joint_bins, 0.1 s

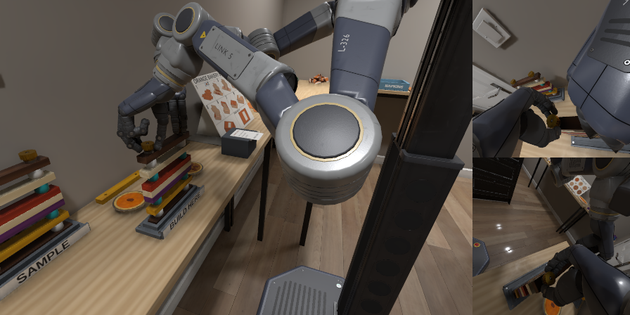R joints -22 69 -48 36 80 -85 -76, 460 195 212, -1 0 -100, -55 84 0, 22, tips 15 28 124, 24 64 126, 6 66 126, -10 40 66, -22 39 60. L joints 75 50 -85 115 23 -88 55, 459 315 212, 0 0 -100, -89 -46 0, 21, tips 15 -29 125, 24 -65 126, 6 -65 127, -10 -40 66, -22 -39 60. Torso joints 741. Base. Camera 131 685 412, 31 -84 -44, -94 -35 2

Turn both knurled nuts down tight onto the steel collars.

128 128 128 128 128 128 128 47 128 129 128 128 128 128 128 128 128 128 128 128 128 128 128 128 128 128 128 128 128 128 17 128 123 128 128 126 128 128 132 129 128 128 128 128 128 128 128 128 128 128
